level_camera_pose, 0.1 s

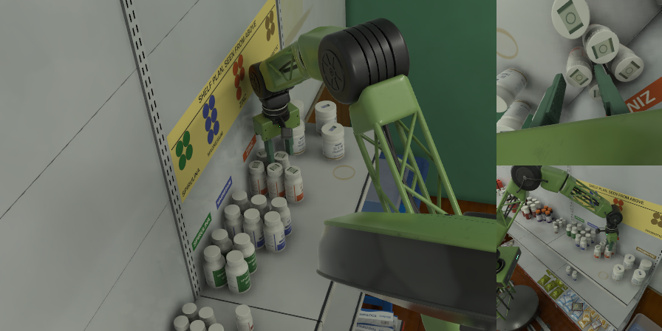R -37 1055 1380, 0 100 0, -86 0 -51, 47. Base. Camera 1145, -7 61 79, 99 11 0
R491764595500600500414500449047 B500500500

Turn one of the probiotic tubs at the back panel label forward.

R491759598499600502418500443047
